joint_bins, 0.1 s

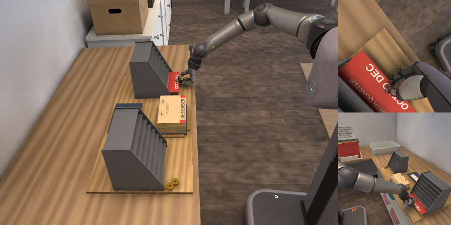R joints 90 59 56 73 98 33 7, 595 -374 801, 88 9 -47, -47 -5 -88, 0, tips 13 36 104, 21 46 105, 5 46 105, -8 34 50. Torso joints 766. Base. Camera 419 772 1561, 15 -76 -64, -99 -15 -6

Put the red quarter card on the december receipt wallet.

131 143 122 147 95 114 153 0 128 128 128 128 128 128 128 128 128 128 128 128 128 128 128 128
